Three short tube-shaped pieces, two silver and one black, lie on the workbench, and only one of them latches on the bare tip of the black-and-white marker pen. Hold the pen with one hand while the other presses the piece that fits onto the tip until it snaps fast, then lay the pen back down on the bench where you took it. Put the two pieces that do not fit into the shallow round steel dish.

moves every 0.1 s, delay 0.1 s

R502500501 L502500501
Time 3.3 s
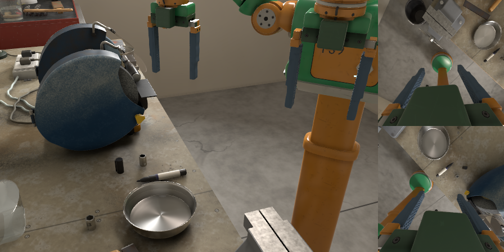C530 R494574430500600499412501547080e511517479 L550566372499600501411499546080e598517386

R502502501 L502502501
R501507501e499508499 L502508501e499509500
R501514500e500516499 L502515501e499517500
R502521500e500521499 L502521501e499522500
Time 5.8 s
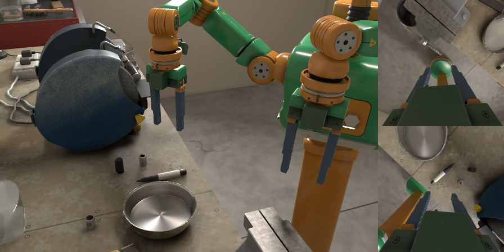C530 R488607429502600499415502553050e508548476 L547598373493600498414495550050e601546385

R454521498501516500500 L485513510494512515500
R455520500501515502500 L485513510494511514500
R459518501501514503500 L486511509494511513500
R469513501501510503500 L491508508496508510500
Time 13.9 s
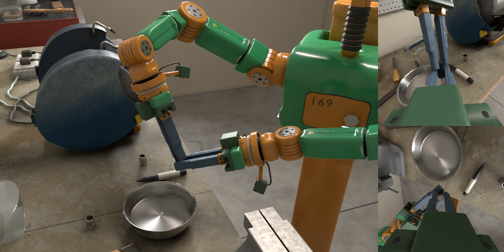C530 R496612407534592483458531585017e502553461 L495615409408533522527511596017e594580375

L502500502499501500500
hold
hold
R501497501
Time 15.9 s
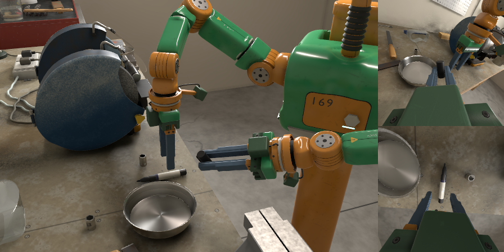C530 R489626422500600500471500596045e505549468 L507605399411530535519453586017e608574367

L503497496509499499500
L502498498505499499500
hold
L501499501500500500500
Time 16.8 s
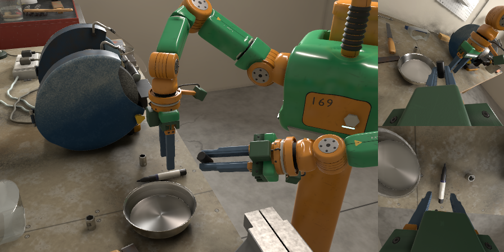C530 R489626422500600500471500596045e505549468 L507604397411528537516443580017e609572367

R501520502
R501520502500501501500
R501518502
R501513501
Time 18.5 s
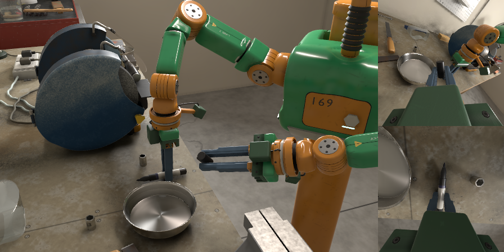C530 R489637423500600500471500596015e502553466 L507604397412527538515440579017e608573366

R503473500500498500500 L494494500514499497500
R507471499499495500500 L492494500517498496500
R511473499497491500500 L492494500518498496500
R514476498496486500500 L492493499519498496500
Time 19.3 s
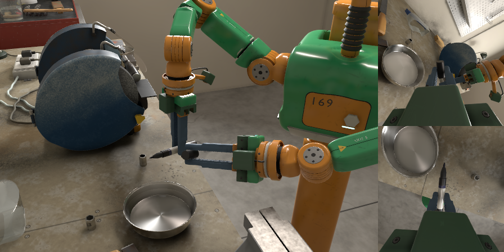C530 R497617421499600492445506583015e508548474 L499599396413518545502409541017e600571371

R520481496495482500500 L493494499516498497500
R519481496495482500500 L495495499512499498500
R519481497496482500500 L498496500508499499500
R519482497496483500500 L500498501504499499500
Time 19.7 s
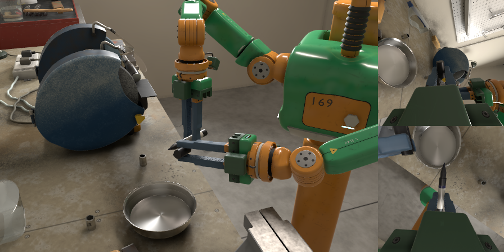C530 R504609419501599486425510565015e509548478 L496597396413513547496402521017e597572374

R518484497496485500500
R513488497497488499500
R508492498498492499500
R505496499
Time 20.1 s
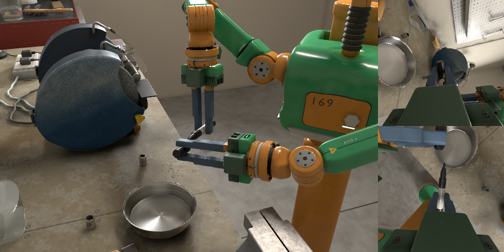C530 R510603418505598481413513548015e510548480 L495597396413513547495402519017e596572374

hold
hold
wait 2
L502500502
L502499504
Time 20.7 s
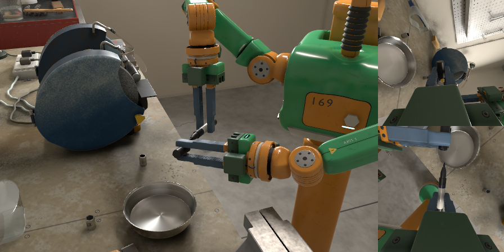C530 R510602417505598481413514547015e510549480 L495597396413513547495402519017e596572374

L503498507
L503498509501499500500
L504499512
L506499513
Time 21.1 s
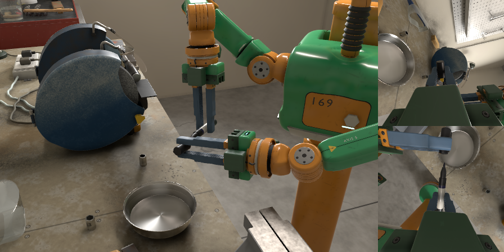C530 R510602417505598481413514547015e510549480 L496597398412513546495402519017e597572373

L507500513
L507501513
L508502513
L508502512
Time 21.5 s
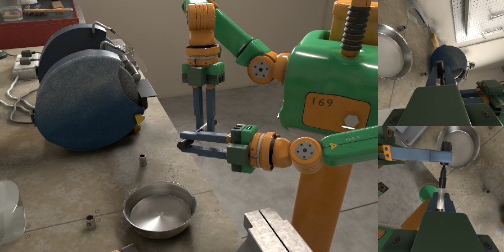C530 R510602417505598481413514547015e510549480 L498596404412513546495402518017e599574371

L507501510
L506501509
L506501508
L505501507
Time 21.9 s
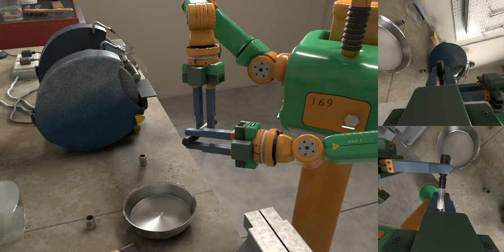C530 R510602417505598481413514547015e510549480 L500597408412513546495402518017e602576370

L505501507
R500499500499500501500 L505501508
R500499499 L505501509
L506501510
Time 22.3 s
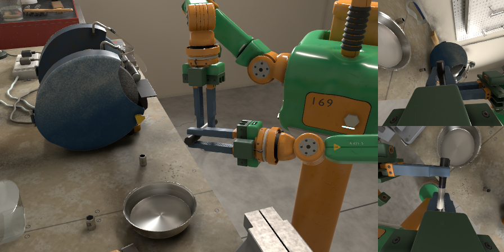C530 R511602418506598482413514547015e510549480 L501597409411513545495402518017e603579369

L506502509
L505501509
L505501509
hold
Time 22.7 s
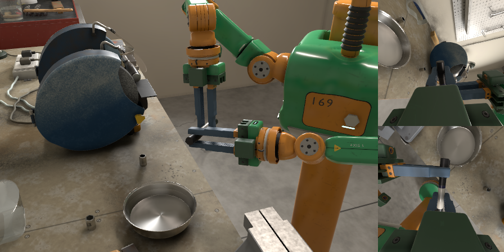C530 R511603419506598483412513546015e510549480 L502598410411512544495402518017e603581369

hold
hold
L503500505
L502500503
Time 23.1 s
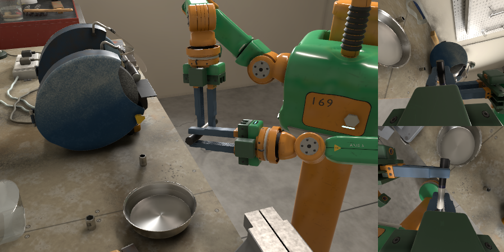C530 R511603419506598483412513547015e510549480 L502598410411513544495402518017e603581368

L501499501
L500499499
L500499497
L500499496
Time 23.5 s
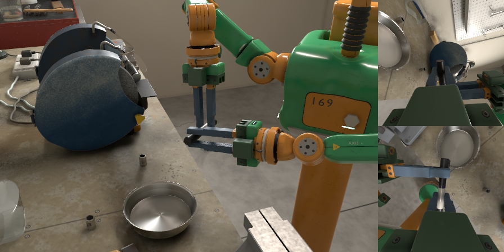C530 R510602418505598481413513547015e510549480 L501597409412512546496402518017e602579369

hold
hold
hold
L502500501500500500500
hold
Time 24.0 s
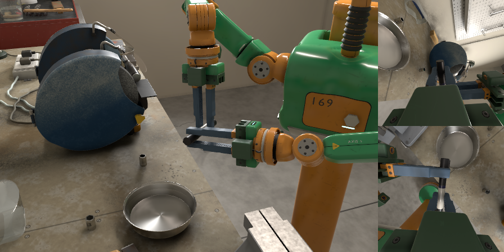C530 R510602417504598480413513547015e510549480 L501597409412513546495402518017e602577369

hold
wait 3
L502500501
hold
hold
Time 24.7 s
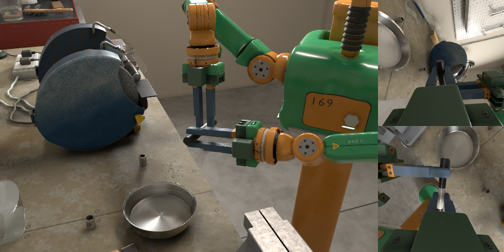C530 R510602417505598481413513547015e510549480 L501597409412513546495402518017e602577369

L501499500500500500524
hold
L502500501
hold
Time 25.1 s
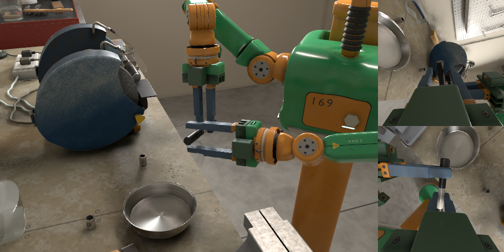C530 R510602417505598481413513547015e510549480 L501597409412513546495402518041e602577369

L503499499
L506499496
R500501501500501500500 L512499492
R498504501501504500500 L520498490
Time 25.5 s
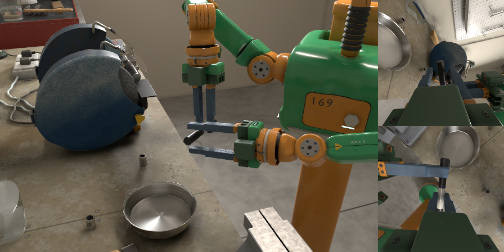C530 R510602418505598481413514547015e510549480 L502597407412513546495402518041e603577369

R494510502503508500500 L528498487500500501540
R489516503504513500500 L534499484
R485520504504517500500 L538502481500499501500
R483522505504518500500 L540505479500499501500
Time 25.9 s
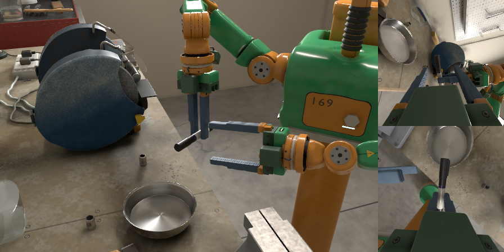C530 R506607418504599484420512559015e509549479 L514597401412512545496402518075e613576364

R482523506505519501500 L540507478
R482524506506519501500 L538506480500500502500
R482523506505519501500 L532505484
R483523505505519500500 L522504489501500501500
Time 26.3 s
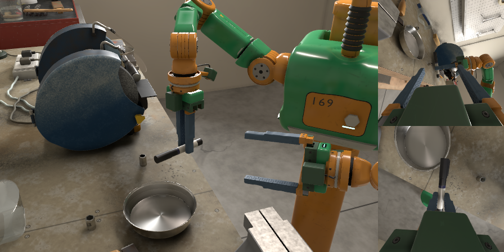C530 R499618420501600491439508579015e507549476 L529599391411510544498402518080e629575362

R483523505505519500500 L512502495
R483523506505518501500 L505501499
R486522505503516501500
R490520503502512501500
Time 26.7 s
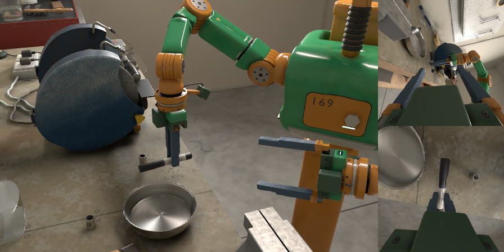C530 R491628423501600499463501593015e505550471 L533600388411509544498401517080e634574362

R495519502502507500500
R499517501
R500514500
R501509500
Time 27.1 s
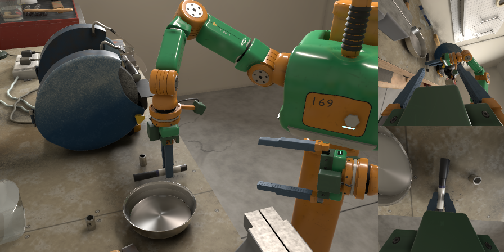C530 R489636423501600501471499596015e502553467 L533600389411509544498401517080e634574362

R501504501
hold
R502500501
hold
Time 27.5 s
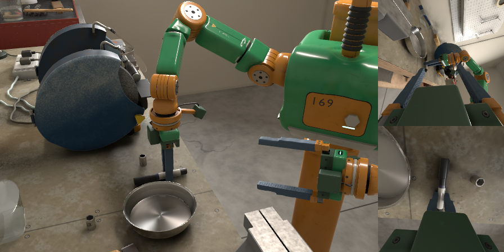C530 R489638423501600501471500596015e502554467 L533600389411509544498401517080e634574362

hold
R501500501500500500515
hold
hold
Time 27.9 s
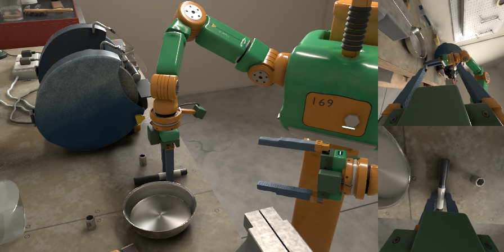C530 R489638423500600501471500596029e502554466 L533600389411509544498401517080e634574362

hold
R502496500
R502491500
R501483501499500501500
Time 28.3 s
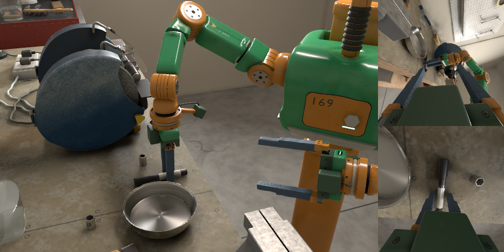C530 R489637423501600501471500596030e502554467 L533600389411509544498401517080e634574362

R499475502499501502500e508489506
R495474505498503505515
R490479509497504509500
R485486514497506513500
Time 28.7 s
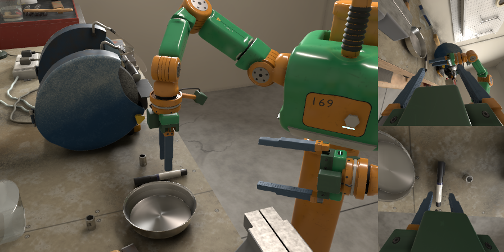C530 R487627424495600498473501596044e505550470 L533600389411509544498401517080e634574362

R482492518496507516500
R481496520497508517500
R483497521498509516500
R487498519499508513500e509495509
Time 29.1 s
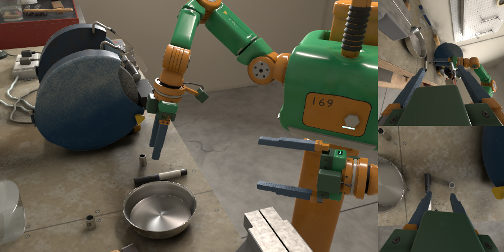C530 R479624432473596495484501599045e511546478 L533600389411509544498401517080e634574362

R492500514499506508500e504500507
R496501509500504504500e500502504
hold
hold
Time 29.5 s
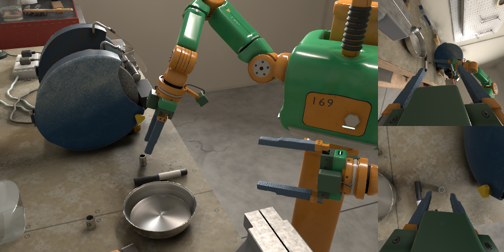C530 R476624437463593496491501600045e514545482 L533600389411509544498401517080e634574362

hold
R500503500501500501500
R498508500
R496514500
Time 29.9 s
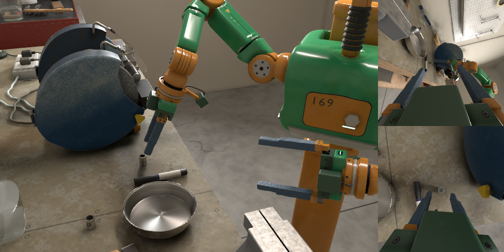C530 R476626436462593497491500600045e513545481 L533600389411509544498401517080e634574362

R494519500
R494519500
R495516500500500501500
R497511500
